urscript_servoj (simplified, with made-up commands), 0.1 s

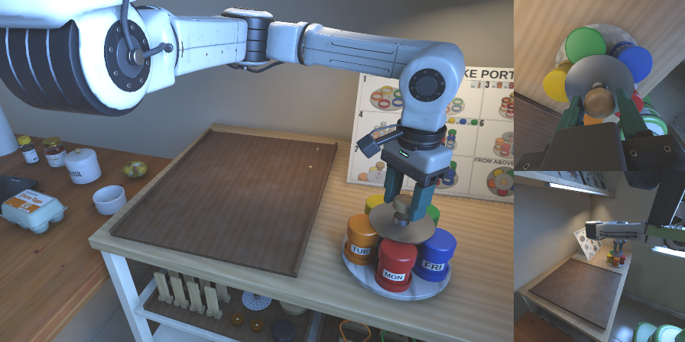R joints -1 81 96 103 -80 -87 -58, 598 -345 135, 0 0 -100, -70 -71 0, 48. Torso joints 507. Base. Camera 51 -287 531, 79 31 -54, 33 -94 -5
servoj([-0.0162, 1.4117, 1.6673, 1.7955, -1.3907, -1.5142, -1.0150])
rq_move(125)
set_torso([0.507])
set_base([0.000, 0.000, 0.0000])

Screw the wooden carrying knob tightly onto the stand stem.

servoj([-0.0163, 1.4110, 1.6676, 1.7945, -1.3902, -1.5139, -1.0141])
rq_move(233)
